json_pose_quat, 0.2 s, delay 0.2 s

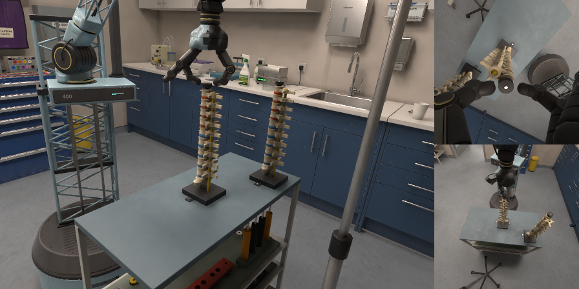R 708 310 397, 0 0 -100, -59 -80 0, 38, tips 0 -32 158, 30 124 158, 0 29 160, -30 124 158. Camera 1521 -140 557, -79 49 -36, 50 86 6
{"arm": {"position": [0.708, 0.310, 0.397], "rotation": [0.002, 0.950, -0.313, 0.000], "gripper": 0.038, "thumb": [0.000, -0.032, 0.158], "index": [0.030, 0.124, 0.158], "middle": [0.000, 0.029, 0.160], "ring": [-0.030, 0.124, 0.158]}}

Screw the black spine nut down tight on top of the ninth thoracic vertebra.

{"arm": {"position": [0.690, 0.302, 0.457], "middle": [0.000, 0.030, 0.160], "ring": [-0.030, 0.125, 0.157]}}
